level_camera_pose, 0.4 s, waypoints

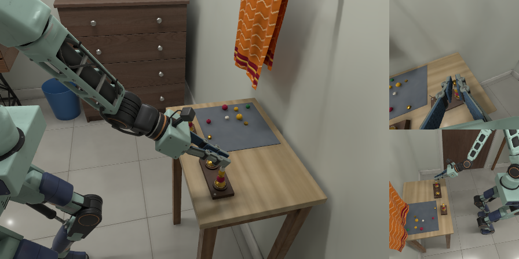R 93 522 502, 82 57 7, 9 -2 -100, 12. Base. Camera 653, 3 65 76, 100 -5 0
R523631375582557507509498400012 B500500500

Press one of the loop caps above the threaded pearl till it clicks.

R523633376582557507509498400007
